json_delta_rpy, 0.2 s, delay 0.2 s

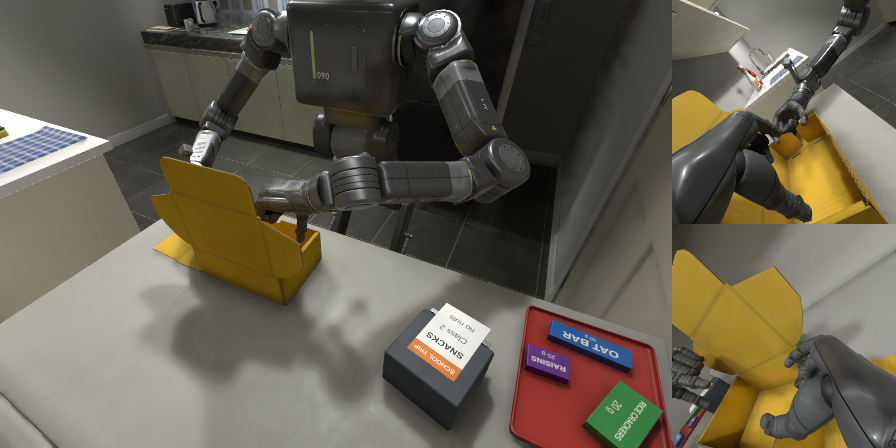R 474 -81 80, 1 99 -14, 100 -1 -1, 45, tips 17 6 124, 15 89 124, 6 44 74, -10 40 66, -21 39 59. L 454 68 131, 1 -40 -92, -3 92 -40, 66, tips 15 8 124, 15 -102 125, 6 -44 73, -10 -41 65, -21 -39 59. Base. Camera 860 433 537, -68 -39 -62, -48 88 -3

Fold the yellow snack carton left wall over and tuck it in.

{"right": {"grip": 0.49}, "left": {"grip": 0.74, "ring": {"ring_x": 0.0, "ring_y": 0.9, "ring_z": 0.7}}}
